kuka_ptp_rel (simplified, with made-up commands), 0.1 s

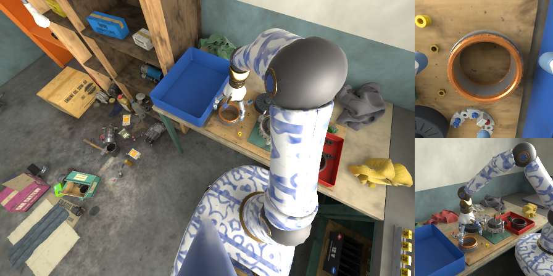R joints -47 30 -11 102 7 48 -27, 422 286 100, 0 -1 -100, 50 87 -1, 131, tips 0 -74 147, 64 36 147, -64 37 147. Torso joints 510. Base. Camera -8 180 710, 35 19 -92, 48 -88 0

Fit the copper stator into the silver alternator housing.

PTP_REL {A1 0.03, A2 0.20, A3 0.05, A4 -0.05, A5 0.03, A6 -0.15, A7 0.00}
